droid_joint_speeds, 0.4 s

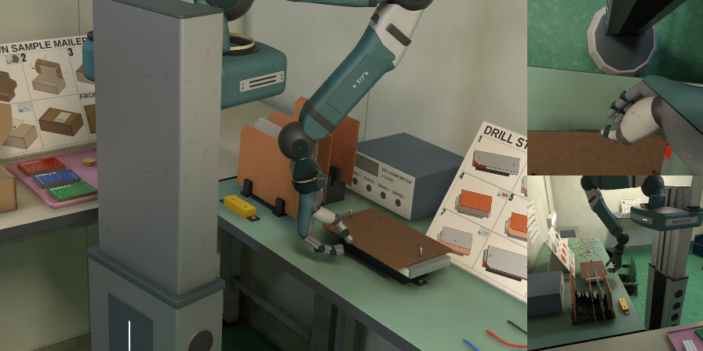R joints 39 81 137 -56 -171, 244 -174 62, 57 -58 -58, -36 45 -82, 14, tips 15 32 124, 21 61 126, 4 61 125. Torso joints 930. Base. Camera -1028 -1142 849, 67 63 -38, 70 -72 5

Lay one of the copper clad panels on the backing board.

[0.02, 0.03, 0.05, -0.08, -0.01, 0.86, 0.000, 0.000, 0.000, 0.000, 0.000, 0.000, 0.000, 0.000, 0.000, 0.000, 0.000, 0.000, 0.000]
